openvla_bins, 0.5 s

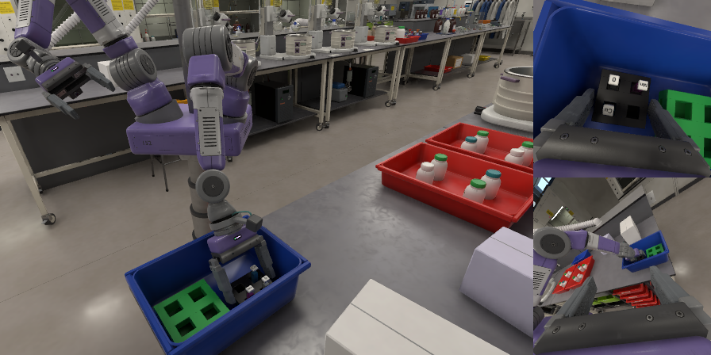R -404 -183 715, 81 53 -26, -59 71 -39, 94. L -35 226 661, 35 94 6, -78 32 -54, 94. Camera 547, -3 -87 -49

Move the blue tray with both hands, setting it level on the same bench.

153 187 96 124 121 186 140 127 73 103 131 125 133 255
